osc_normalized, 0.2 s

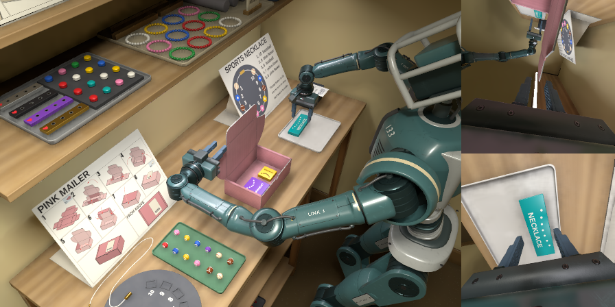R 530 -376 59, -1 0 -100, 100 4 -1, 61. L 587 176 255, 0 -100 1, 100 0 1, 28. Base. Camera 30 980 1098, 40 -63 -66, -84 -54 0

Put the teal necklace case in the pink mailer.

[0.000, 0.001, -0.077, 0.001, 0.000, 0.015, -0.17, 0.000, 0.000, 0.000, 0.000, 0.000, 0.000, 0.50, 0.000, 0.000, 0.000]
